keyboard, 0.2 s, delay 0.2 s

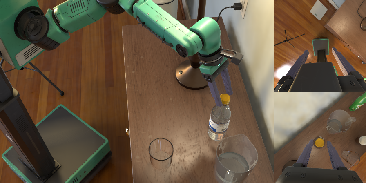R 213 876 628, 31 91 -28, -67 0 -74, 45. L -268 677 1172, 0 100 0, 76 0 -65, 80. Camera 1098, -5 80 60, 100 6 0

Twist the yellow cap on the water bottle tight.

R> q8
